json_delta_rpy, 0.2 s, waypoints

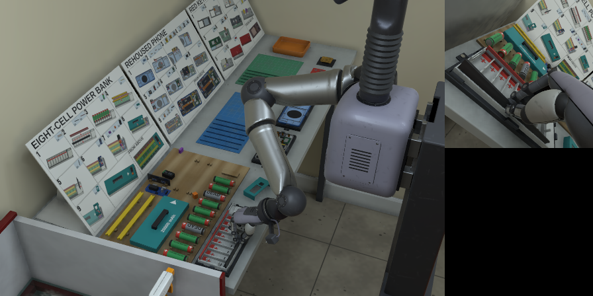R 298 111 30, 13 5 -99, 99 -6 13, 0, tips 13 36 104, 20 44 106, 5 45 105, -9 36 47. Base. Camera -64 1010 1065, 33 -72 -61, -92 -40 -1

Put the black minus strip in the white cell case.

{"arm": {"position": {"x": 0.3, "y": -0.1, "z": 10.9}, "rotation": {"roll": -0.6, "pitch": 0.1, "yaw": -0.4}, "thumb": {"thumb_x": 9.4, "thumb_y": 41.1, "thumb_z": -29.1}, "index": {"index_x": -6.8, "index_y": -23.6, "index_z": -13.0}, "middle": {"middle_x": -1.9, "middle_y": -19.9, "middle_z": -12.8}, "ring": {"ring_x": 0.0, "ring_y": -0.9, "ring_z": -0.1}}, "base": {"forward": 0.8, "left": -0.1, "turn_left": 0.0}}
